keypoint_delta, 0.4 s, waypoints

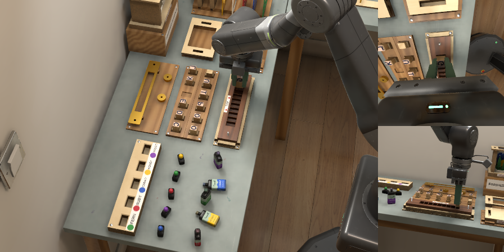R 118 1382 1126, 1 100 0, 98 -1 -22, 17. Camera 1432, -1 82 58, 100 2 0

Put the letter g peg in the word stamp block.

R500509500514499498481500506
